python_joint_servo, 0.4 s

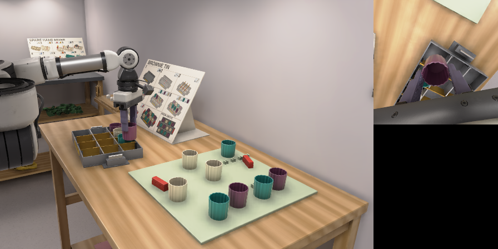R joints -91 97 81 104 81 97 38, 621 304 113, 0 0 -100, -79 -61 0, 47. Torso joints 577. Base. Camera 218 -647 467, 53 79 -32, 84 -55 3
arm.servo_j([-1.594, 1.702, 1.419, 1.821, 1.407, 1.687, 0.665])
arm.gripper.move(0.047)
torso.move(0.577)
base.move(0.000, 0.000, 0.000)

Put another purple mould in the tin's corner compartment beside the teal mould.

arm.servo_j([-1.595, 1.690, 1.434, 1.827, 1.422, 1.675, 0.663])
arm.gripper.move(0.042)
